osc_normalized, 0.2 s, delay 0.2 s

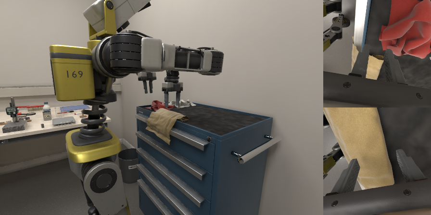R 401 33 462, 0 0 -100, 100 1 0, 66. L 372 246 517, 0 -18 -98, 100 1 0, 26. Base. Camera -117 -626 614, 55 81 -20, 83 -56 0

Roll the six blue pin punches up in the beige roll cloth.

[0.001, 0.001, -0.082, 0.000, 0.000, 0.000, -0.20, 0.000, 0.000, 0.000, 0.000, 0.000, 0.000, 0.53, 0.000, 0.000, 0.000]
